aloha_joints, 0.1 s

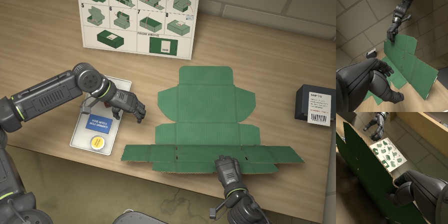R joints 24 59 -60 131 4 -41 47, 426 -117 978, 35 14 -93, 73 58 36, 0, tips 15 32 103, 18 43 104, 4 40 104, -10 37 101, -23 40 91. L joints 58 60 -71 98 112 -61 -48, 453 194 1006, -20 -11 -97, -24 97 -6, 54, tips 13 -6 105, 18 -72 106, 3 -72 105, -10 -72 102, -23 -71 93. Torso joints 842. Base. Camera 194 -38 2043, 30 12 -95, 37 -93 0
[1.006, 1.041, -1.238, 1.710, 1.949, -1.071, -0.838, 0.67, 0.013, -0.006, 0.105, 0.018, -0.072, 0.106, 0.003, -0.072, 0.105, -0.010, -0.072, 0.102, -0.023, -0.071, 0.093, 0.415, 1.030, -1.056, 2.292, 0.077, -0.722, 0.816, 0.00, 0.015, 0.032, 0.103, 0.018, 0.043, 0.104, 0.004, 0.040, 0.104, -0.010, 0.037, 0.101, -0.023, 0.040, 0.091, 0.842, 0.000, 0.000, 0.000]

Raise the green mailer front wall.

[0.885, 1.220, -1.223, 1.972, 1.935, -0.869, -0.818, 0.62, 0.013, -0.012, 0.105, 0.018, -0.069, 0.106, 0.003, -0.070, 0.105, -0.010, -0.072, 0.102, -0.024, -0.073, 0.092, 0.434, 1.077, -1.139, 2.267, 0.190, -0.683, 0.718, 0.00, 0.015, 0.058, 0.089, 0.016, 0.024, 0.094, 0.004, 0.035, 0.100, -0.010, 0.037, 0.100, -0.023, 0.039, 0.091, 0.841, 0.000, 0.000, 0.000]
